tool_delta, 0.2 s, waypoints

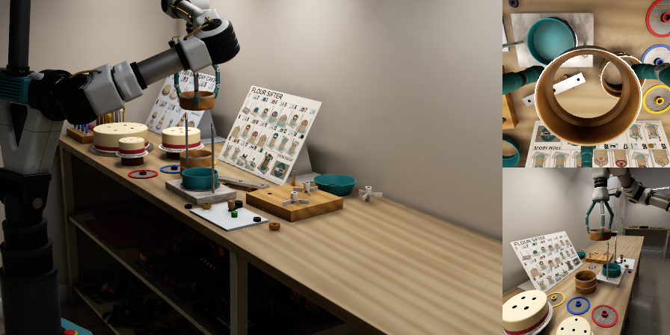R -169 384 2238, 1 100 1, -5 -1 100, 105, tips 0 -57 199, 52 31 199, -51 31 199. Base. Camera 674, 0 26 96, 100 0 0

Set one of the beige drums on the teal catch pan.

R494436512501500500485t500518499i477486498m524487498 B500500500
